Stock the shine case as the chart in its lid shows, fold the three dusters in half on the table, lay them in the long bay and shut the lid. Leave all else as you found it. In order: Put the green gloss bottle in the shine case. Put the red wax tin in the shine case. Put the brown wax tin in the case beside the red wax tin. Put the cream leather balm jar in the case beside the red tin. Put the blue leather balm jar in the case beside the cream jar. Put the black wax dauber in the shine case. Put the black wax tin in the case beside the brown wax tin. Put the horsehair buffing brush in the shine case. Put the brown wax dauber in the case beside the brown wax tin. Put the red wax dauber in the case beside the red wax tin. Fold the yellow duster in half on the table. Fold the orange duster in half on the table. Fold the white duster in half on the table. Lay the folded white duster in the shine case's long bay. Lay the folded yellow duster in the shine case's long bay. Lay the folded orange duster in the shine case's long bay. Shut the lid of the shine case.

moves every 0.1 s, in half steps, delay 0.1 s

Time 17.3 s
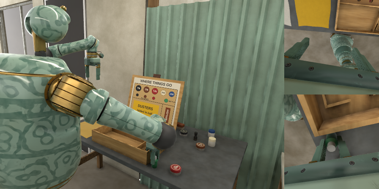C514 R518648470500600499559500581029e518576400 L421554550499600500572500431110e352519541

R500456500
R499446498
R497434500
R497428500
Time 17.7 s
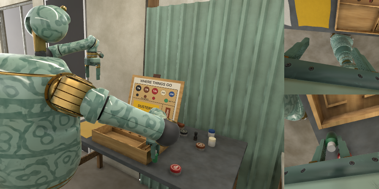C514 R518636470501600500559500581029e521570398 L421554550499600500572500431110e352519541

R496432501501506502500
R493444501501516502500
R487464500498526501500
R482482499498532501500
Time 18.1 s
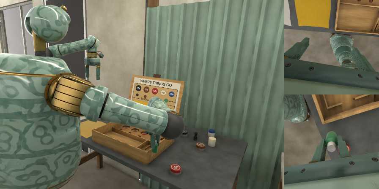C514 R517625470500600500567500574029e524564398 L421554550499600500572500431110e352519541

R480490500500536500500
R480494500500538500500
R480494500500538500500
R480492500501536502500
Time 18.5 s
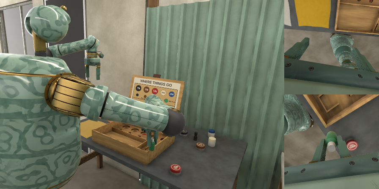C514 R513624470500600500583500555029e524563398 L421554550499600500572500431110e352519541

R480494500501536502500
R480494500500538500500
R480494500500538500500
R480494500500536500500
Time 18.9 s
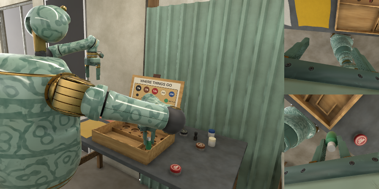C514 R509622471500600500595500530029e524561399 L421554550499600500572500431110e352519541

R480494500500536500500
R480492500500536500500
R480494500501536502500
R480494500501536502500
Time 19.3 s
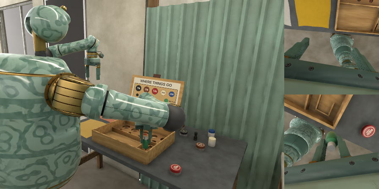C514 R505621471500600500600500504029e524560401 L421554550499600500572500431110e352519541

R480494500500538500500
R480494500500538500500
R480492500500538500500
R480492500500536500500
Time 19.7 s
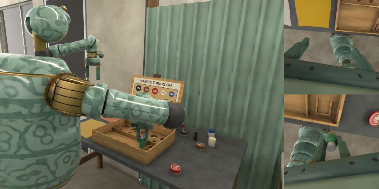C514 R501620471500600500597500475029e524558402 L421554550499600500572500431110e352519541

R480494500498536501500
R480494500501536502500
R482494499501534502500
R483494498500532500500
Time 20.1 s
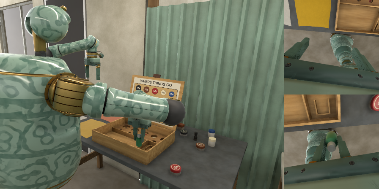C514 R496619471500600500585500448029e524555404 L421554550499600500572500431110e352519541

R486494498500528500500
R488496501500522500500
R490498500500518500500
R493498501500514500500
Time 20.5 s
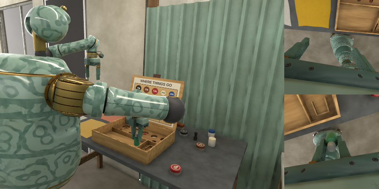C514 R494618471500600500575500434029e524554405 L421554550499600500572500431110e352519541

hold
R499498498
R499498498
hold
hold
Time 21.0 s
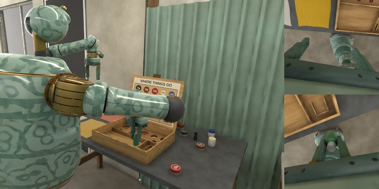C514 R493618471500600500572500431029e524554406 L421554550499600500572500431110e352519541

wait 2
B503500501
B506500502
B508500503
B511500504
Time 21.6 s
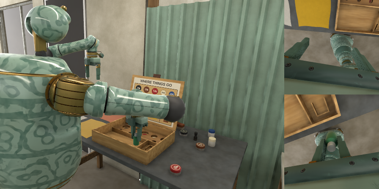C514 R494618472500600500573500431029e526554408 L422554551499600500573500431110e353519543

B514500505
B516500505
B518500506
B521500507
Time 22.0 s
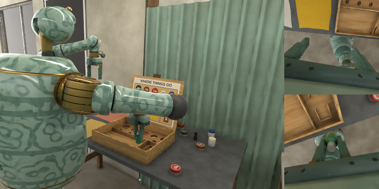C514 R497618478500600500574500432029e531554415 L424554556499600500574500432110e355519547

B523500508
B524500508
B525500508
B527501509
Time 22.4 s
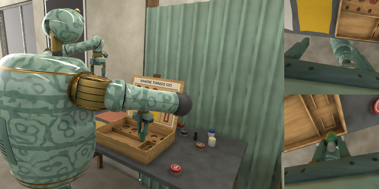C514 R502618486500600500575500434029e536554422 L427554562499600500575500434110e358519551

B527501510
B528500510
B528500509
B528500509
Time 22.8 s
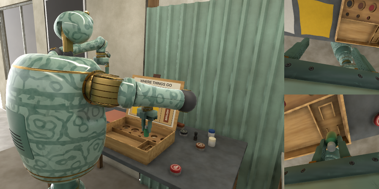C514 R508618498500600500577500436029e543554435 L431554572500600499577500436110e362519559

B527500509
B526500509
B525500509
B524500508
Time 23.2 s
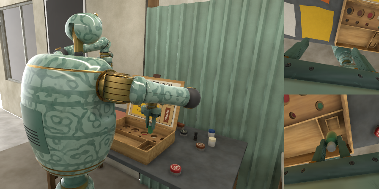C514 R514618509500600500579500438029e551554447 L435554581499600499578500438110e366519566

B523501507
B520501507
B518500506
B516500506
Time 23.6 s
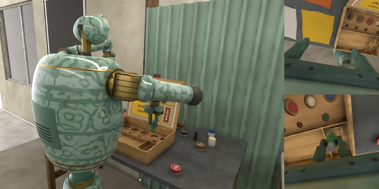C514 R518618519500600500580500440029e557554458 L438555589499600499580500440110e370519573

B514500505
B511500503
B508500502
B505500502
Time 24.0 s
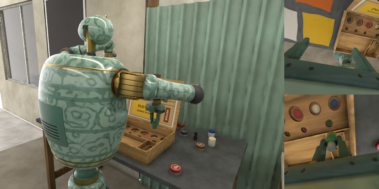C514 R521618526500600500581500441029e561554465 L440555594499600499581500441110e372519577

hold
hold
hold
R498514501
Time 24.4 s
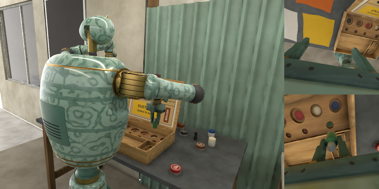C514 R521618526500600500581500441029e561554466 L440554595500600499581500441110e372519577

R499532506
R499550506
R501560507
R499568506
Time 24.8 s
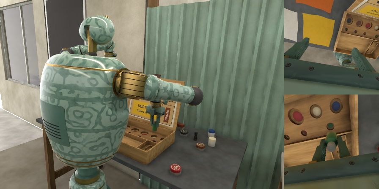C514 R521624527500600500581500441029e560558467 L440554595499600499581500441110e372519577

R500566503
R500554500
R499542498
R499522498
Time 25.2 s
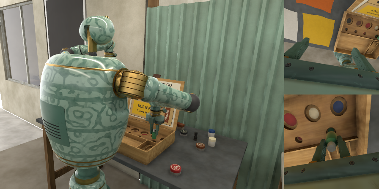C514 R521638528500600500581500441029e557566467 L440554595499600499581500441110e372519577

R500506500
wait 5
R500498500
hold
hold
hold
R500500500
R500506500
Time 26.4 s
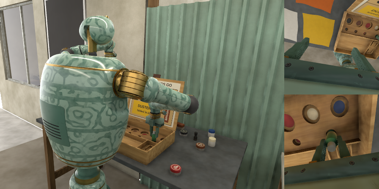C514 R521641529500600500581500441029e556568467 L440554595500600499581500441110e372519577

R500510500
R499510498
R500506500
R500506500
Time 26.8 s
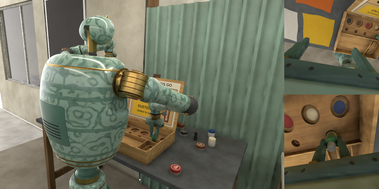C514 R521643529500600500581500441029e556569467 L440554595499600499581500441110e372519577

R500506500
R499506498
R499506498
R499508498
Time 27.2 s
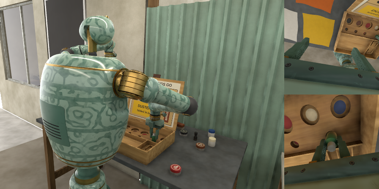C514 R521644529500600500581500441029e555570467 L440554595500600499581500441110e372519577

R500508500
R500506500
R500506500
R500506500
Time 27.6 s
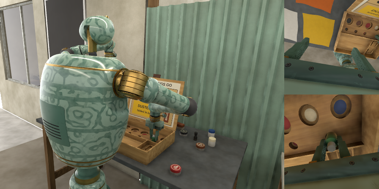C514 R521646529500600500581500441029e555570467 L440554595500600499581500441110e372519577

R499506498
R500498500
hold
hold
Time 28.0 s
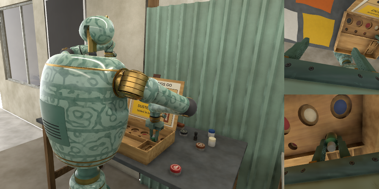C514 R521646529500600500581500441029e554571467 L440554595500600499581500441110e372519577

R499500498
hold
hold
R500500500500500500517
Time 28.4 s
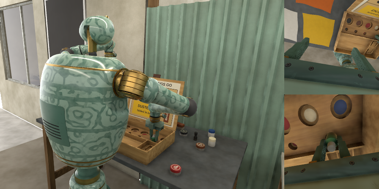C514 R521646529500600500581500441029e554571467 L440554595500600499581500441110e372519577

hold
hold
R499498498
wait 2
R500488500
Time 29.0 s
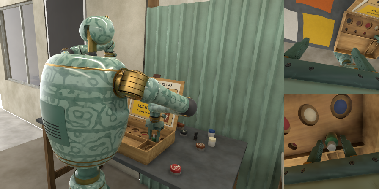C514 R521646529500600500581500441046e554571467 L440554595500600499581500441110e372519577

R500474500
R500460500
R499452498
R502444496
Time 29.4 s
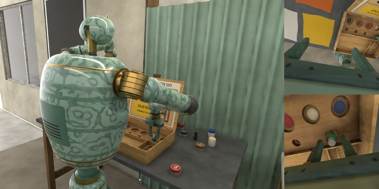C514 R521639529500600501581500441046e556567467 L440554595500600499581500441110e372519577

R504440489497500500505
R506446475
R511458459500498500504
R519476440
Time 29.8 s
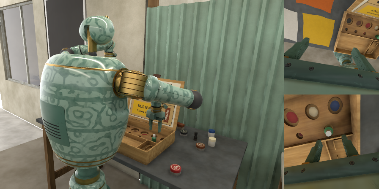C514 R522629525500600500581500441056e559561465 L440554595500600499581500441110e372519577

R524490426498500501505
R525498418
R526500416500500500505
R525500415
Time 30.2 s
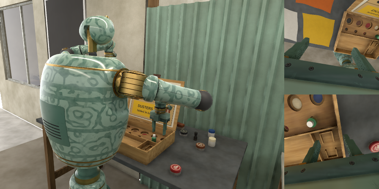C514 R528626507500600501581500442065e566557446 L440554595500600499581500441110e372519577

R525500415497500500505
R528500415
R526500416500500500505
R525500415500500500500
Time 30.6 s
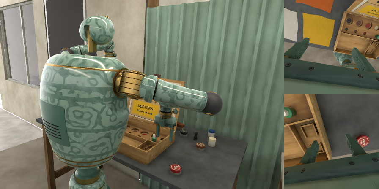C514 R534626489500600500581500442075e568555427 L440554595500600499581500441110e372519577

R528500415499500498504
R526504419
R523512422
R519524433
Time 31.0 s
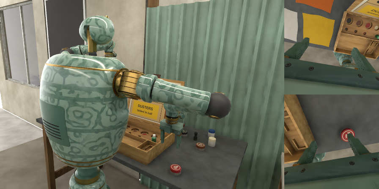C514 R539628472500600500581500442079e564550407 L440554595500600499581500441110e372519577

R516534445
R511538459
R507538467
R505532474
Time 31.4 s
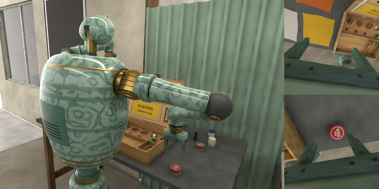C514 R542635462500600500581500442079e561549400 L440554595500600499581500441110e372519577

R504524482
R503514490
hold
hold
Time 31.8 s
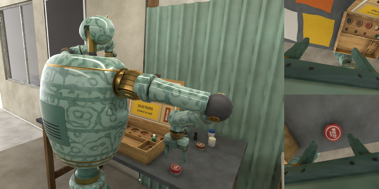C514 R542639460500600500581500442079e561549399 L440554595500600499581500441110e372519577

hold
R502518499500500500497
R503536498498500501495
R505544496
R503540498
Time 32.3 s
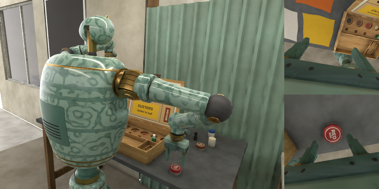C514 R543644460500600499581500442074e561552401 L440554595500600499581500441110e372519577

R502524499
hold
R500500500
hold
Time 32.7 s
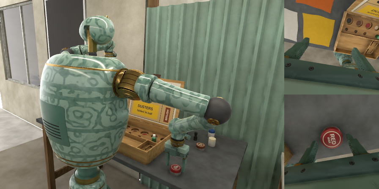C514 R543649459500600499581500442074e561553402 L440554595500600499581500441110e372519577

R500500500500500500494
hold
R499498498500500500494
hold
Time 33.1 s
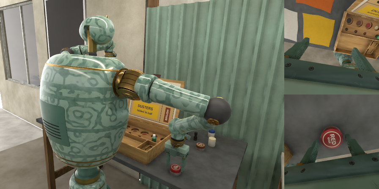C514 R543649459500600499581500442062e561553402 L440554595500600499581500441110e372519577

R500500500502500499494
hold
R500500500500500500494
hold
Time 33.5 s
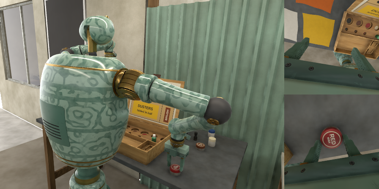C514 R543649459500600500581500442054e561553402 L440554595499600499581500441110e372519577

R500498500500500500494
hold
R500500500500500500494
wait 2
R499486498
R499474498
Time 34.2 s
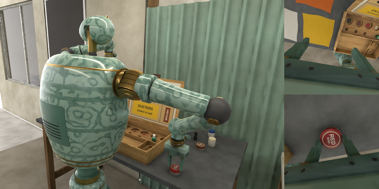C514 R543649459500600500581500442053e561553402 L440554595500600499581500441110e372519577

R500460500
R500450500
R499440498
R498432501
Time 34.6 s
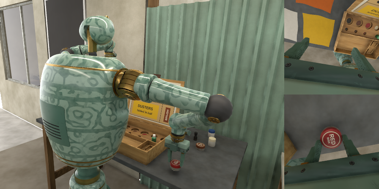C514 R543639459500600500581500442054e560548397 L440554595499600499581500441110e372519577

R495430509
R492436519500500500500
R485452537
R479470554
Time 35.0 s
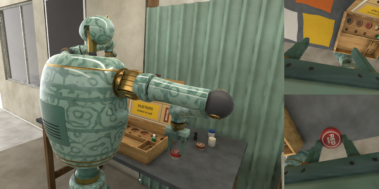C514 R542626461500600500581500442054e559545396 L440554595499600500581500441110e372519577

R474484571
R470494579e531526592
R466500584501500502500e527522600
R468500583
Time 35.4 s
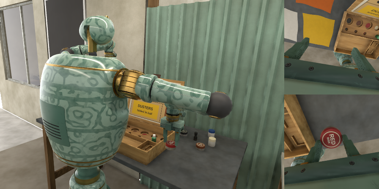C514 R537622475500600499581500442053e565550410 L440554595499600500581500441110e372519577

R467498581
R468498583
R468500583
R468498583
